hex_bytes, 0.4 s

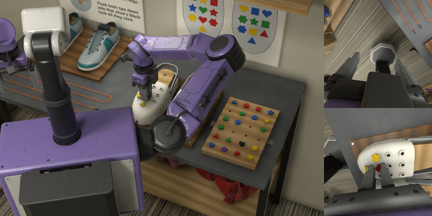R -105 1177 1270, 0 100 0, 44 0 90, 17. L -499 1017 1161, 0 100 0, 99 0 15, 94. Base. Camera 1263, -3 70 71, 100 4 0

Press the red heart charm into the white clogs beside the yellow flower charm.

8088068008078017FFA26800800800800800800000800800800
